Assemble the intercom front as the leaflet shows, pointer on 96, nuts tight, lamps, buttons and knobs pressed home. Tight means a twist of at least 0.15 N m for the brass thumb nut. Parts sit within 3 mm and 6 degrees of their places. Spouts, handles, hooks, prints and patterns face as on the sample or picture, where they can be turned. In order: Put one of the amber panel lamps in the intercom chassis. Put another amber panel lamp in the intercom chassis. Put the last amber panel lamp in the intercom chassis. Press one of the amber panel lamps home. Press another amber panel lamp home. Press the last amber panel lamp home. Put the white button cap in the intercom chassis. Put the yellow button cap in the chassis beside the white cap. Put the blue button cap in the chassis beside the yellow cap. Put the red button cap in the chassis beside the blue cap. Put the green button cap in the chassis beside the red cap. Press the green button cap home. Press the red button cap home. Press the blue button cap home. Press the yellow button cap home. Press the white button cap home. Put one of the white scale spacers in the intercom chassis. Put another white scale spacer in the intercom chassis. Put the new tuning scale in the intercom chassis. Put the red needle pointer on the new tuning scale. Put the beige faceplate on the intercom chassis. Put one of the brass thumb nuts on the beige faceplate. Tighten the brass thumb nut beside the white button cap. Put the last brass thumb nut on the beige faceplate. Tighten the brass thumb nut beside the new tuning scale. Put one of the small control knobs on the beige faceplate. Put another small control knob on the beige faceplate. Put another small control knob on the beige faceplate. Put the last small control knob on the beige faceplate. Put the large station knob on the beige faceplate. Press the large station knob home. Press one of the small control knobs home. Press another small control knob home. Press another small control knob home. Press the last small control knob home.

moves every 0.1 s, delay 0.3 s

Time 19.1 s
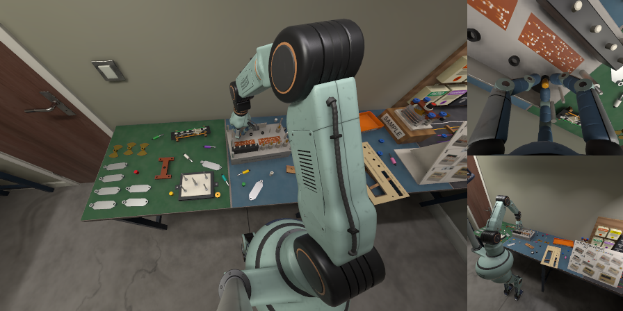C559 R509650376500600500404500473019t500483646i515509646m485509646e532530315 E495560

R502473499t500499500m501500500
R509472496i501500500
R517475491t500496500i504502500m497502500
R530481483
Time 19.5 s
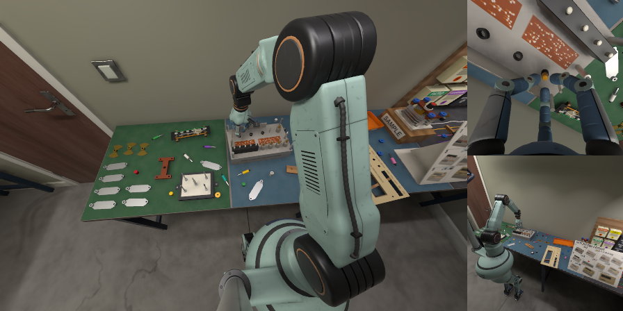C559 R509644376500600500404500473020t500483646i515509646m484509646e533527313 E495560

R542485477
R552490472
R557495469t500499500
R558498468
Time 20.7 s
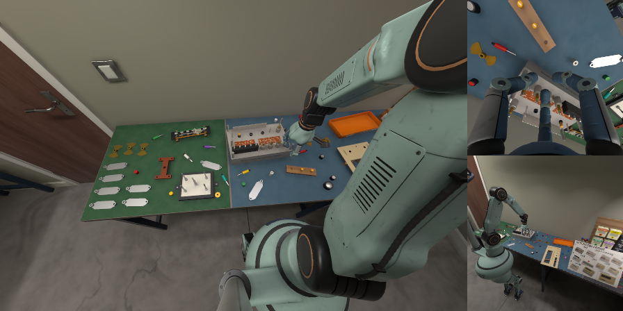C559 R569638344500600500404500472028t500478646i519511646m481511647e558508290 E495560

R520525489
R510517495
R503510498
R500505499
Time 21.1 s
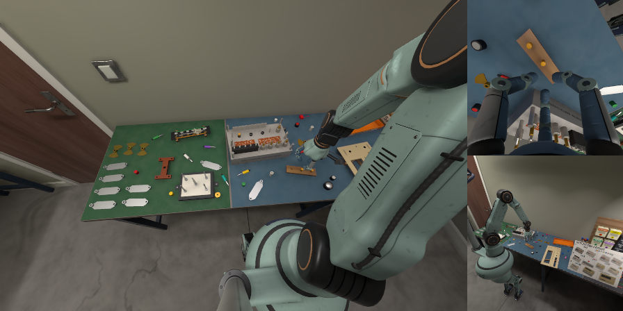C559 R584651336500600500404500471028t500478646i519511646m481511647e567512296 E495560

hold
hold
hold
hold
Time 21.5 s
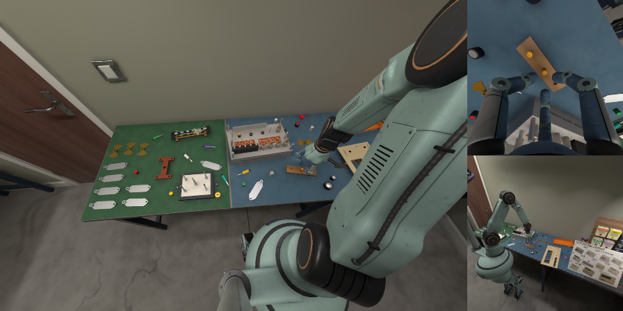C559 R586655335501600500404501471028t500478646i519511646m481511647e570515299 E495560

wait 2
R501504500t500501500i498499500m502499499
R501508501t500506498i493496497m508495497
R501514501t500502500i498499499m503498499
R500518500t500506498i492496497m508495497
R500517500t500500501i499500500m501500500
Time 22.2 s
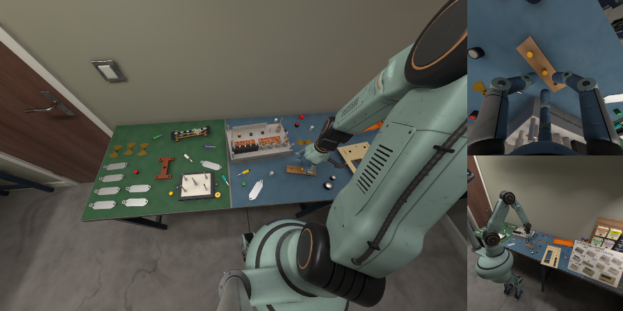C559 R586656335501600500404501471028t500478646i519511646m481511646e570515300 E495560

R500515500t500505498i493496497m507496497
R500511500t500497502i505502503m495503503
R500506500
R500503500i506503503
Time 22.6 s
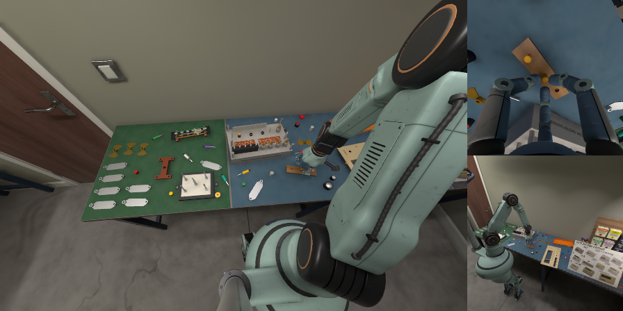C559 R586662335501600500404501471014t500483645i512507644m488507644e572520305 E495560

hold
hold
Rt500506500i496498500m505497500
hold
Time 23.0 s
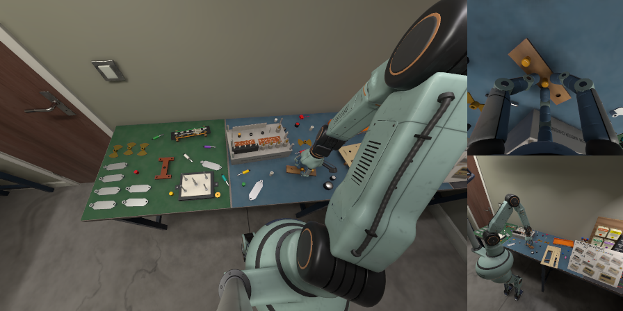C559 R586666335501600500404501471021t500481647i516509646m484509647e573522308 E495560

Rt500506500i495498500m505497500
Rt500505500i495497500m505497500
Ri495497500
Rt500504498i495497497m506497497
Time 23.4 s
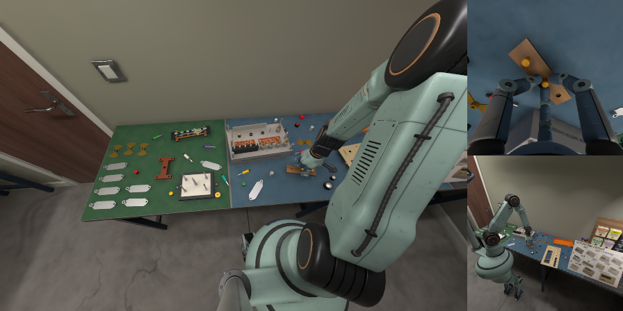C559 R586666335501600500404501471014t500486647i514508647m487507647e573522308 E495560

Rt500509495i489494493m512493492
Rt500511494i487493492m514492491
Ri487493492
Rt500512493i485491490m515491490
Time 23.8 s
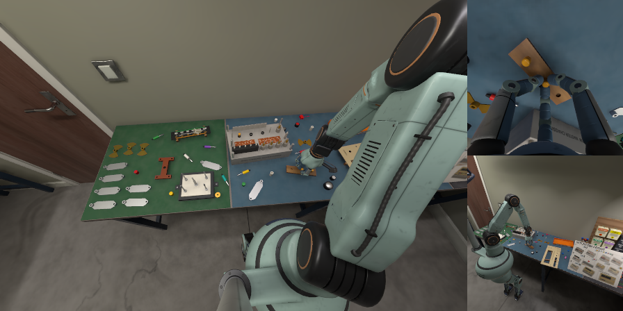C559 R586666335501600500404501471008t500488647i511506647m489506647e573522308 E495560

Rt500513493i484491489m516491489
hold
hold
R500499500
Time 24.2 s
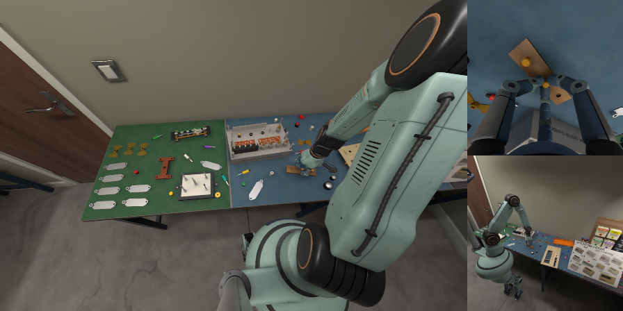C559 R586666335501600500404501471006t500489646i510506646m491505646e573522308 E495560

R500497500
R500492500
R498486501
R493476505
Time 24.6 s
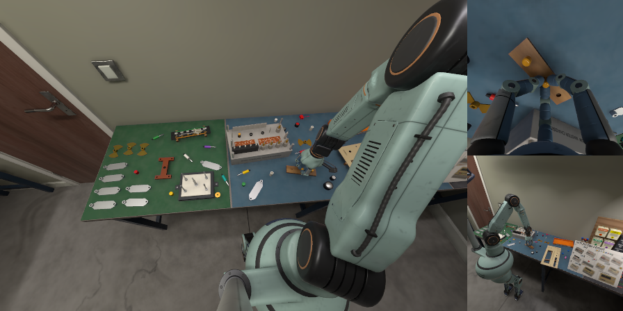C559 R586666335501600500404501471006t500490646i510506646m491505646e573522308 E495560

R486466510
R478458516
R471454521
R465453526500499501500
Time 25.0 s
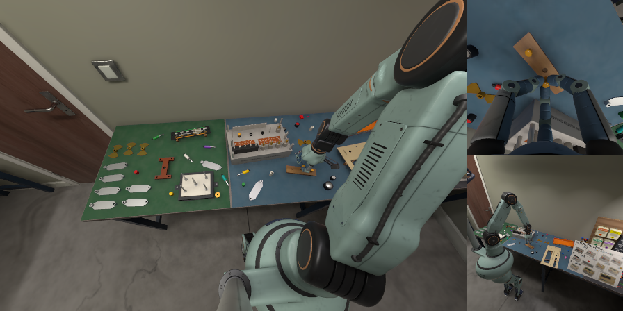C559 R585659336501600500404501471006t500490646i510506646m491505646e570517303 E495560

R461457529
R456467532
R451478535499499500500
R447490538
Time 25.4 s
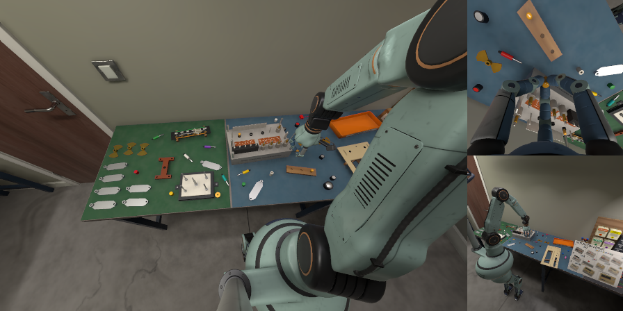C559 R573639345501600501404501471006t500490646i510506646m491505646e561509292 E495560

R446498540500499501500
R446502540
R449505536
R458508529
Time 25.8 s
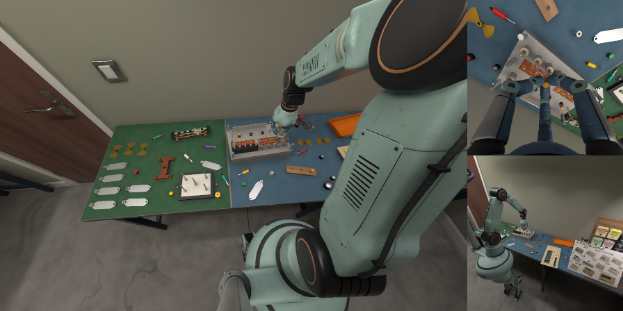C559 R548628362501600499405501470006t500490646i510506646m491505646e552510294 E495560

R470511522
R484511513
R493509505501499501500
R499504501
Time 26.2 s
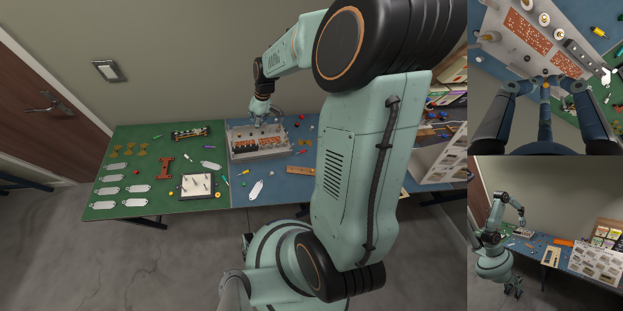C559 R528631376501600499405501469006t500490646i510506646m491505646e543518305 E495560

hold
hold
hold
hold
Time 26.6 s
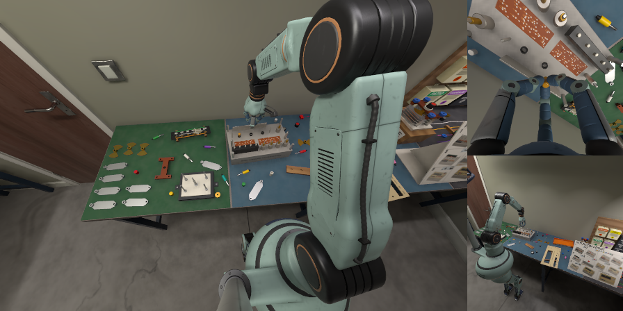C559 R525633379500600500405500468006t500490646i510506646m491505646e541522309 E495560

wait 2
R500506500
R500512500
R500519501
R501523501
R501525500
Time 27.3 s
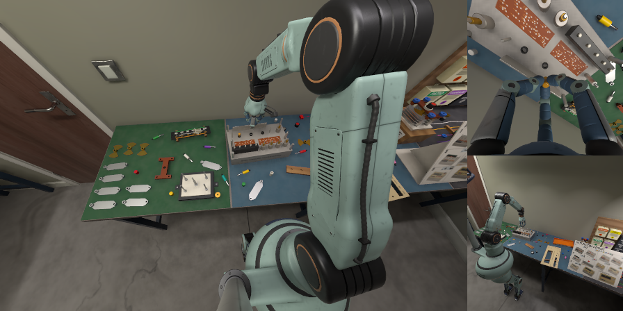C559 R525634379500600500405500468006t500490646i510506646m491505646e541522310 E495560

R500521500
R500517500
R500512500
R500508500
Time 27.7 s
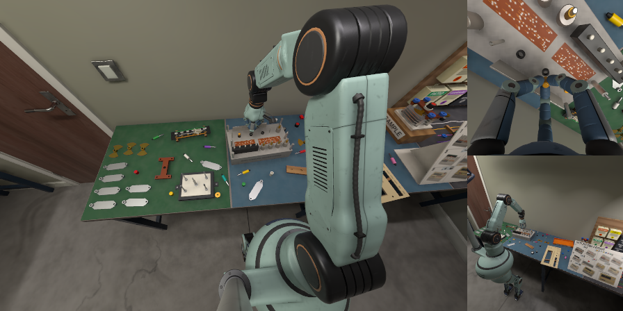C559 R525644379500600500405500468006t500490646i510506646m491505646e540526314 E495560

R500506500
hold
hold
hold
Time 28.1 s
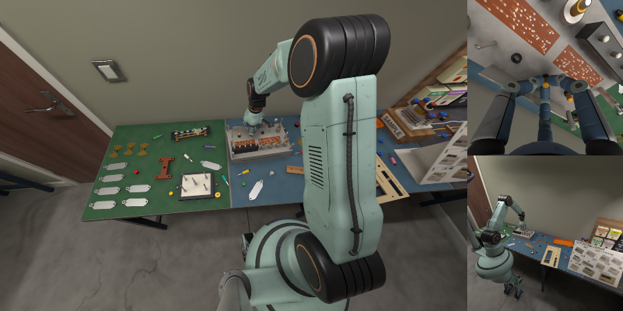C559 R525650379500600500405500468006t500490646i510506646m491505646e539529316 E495560

Rt500506497i492495496m508495496
Rt500499500i499500500m501500500
Rt500498500i502501500m498501500
Rt500496500i503502500m497502500
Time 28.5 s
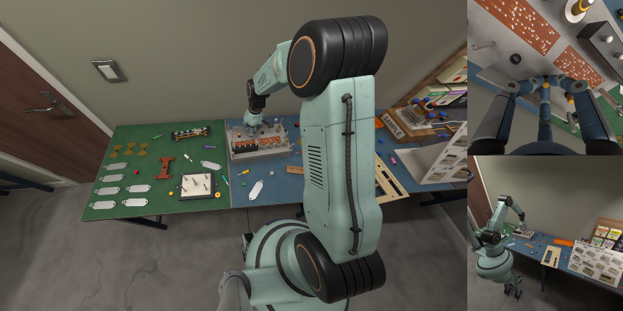C559 R525650379500600500405500468006t500490646i510506646m491505646e539529317 E495560

Rt500494500i505503500m495503500
Rt500494500i505503500m494503500
Ri502501500m496502500
hold
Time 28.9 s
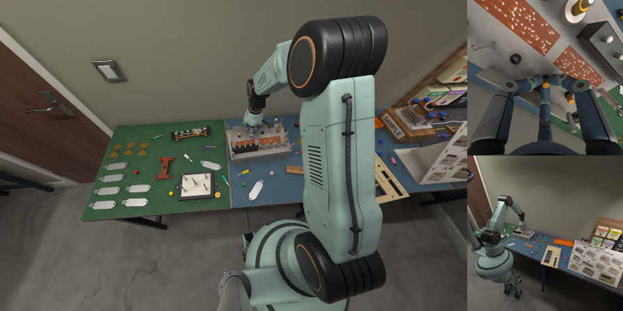C559 R525650379500600500405500468012t500486646i513508646m488507646e539529317 E495560

Ri500500501
Rm498501501
R499499500m497501501
hold
R499496500m497501501
R499490500
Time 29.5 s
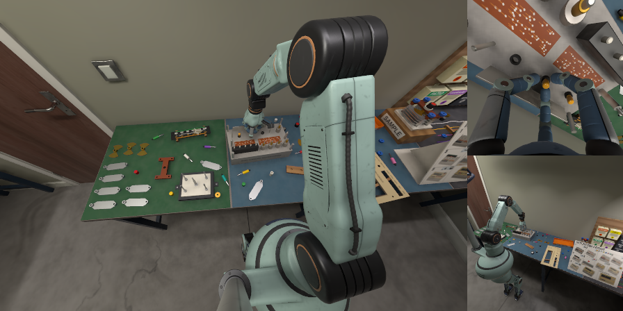C559 R525650379500600500405500468021t500481646i516510647m485509646e539529317 E495560

R500483500
R501476500m500499500
R505473497m501499500
R511473493
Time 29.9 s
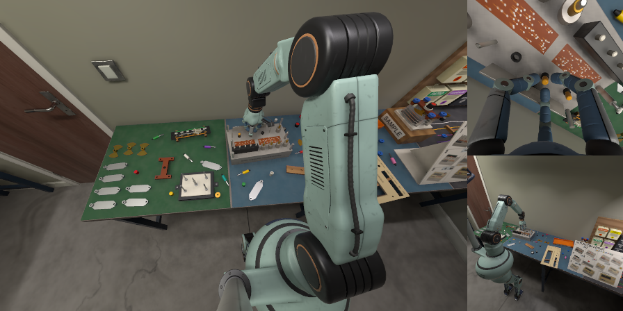C559 R524647379500600500405500468022t500481646i516510647m483510647e539528315 E495560

R522477486t500497501i503501500m498502500
R534483478499499500500
R545489472499498500500
R552493468
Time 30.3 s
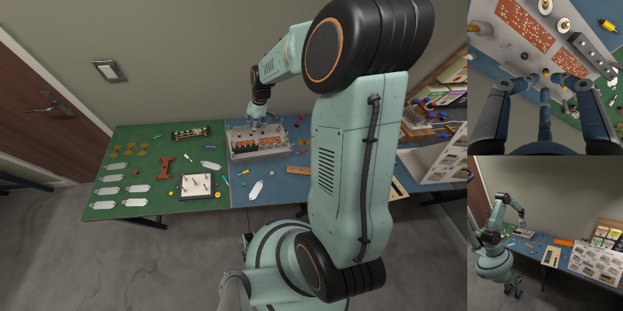C559 R528636376500600501405500468022t500481646i516510647m483509647e542522310 E495560

R556496465500498500500
R556498465
R556502465499498499500
R554509466499498499500
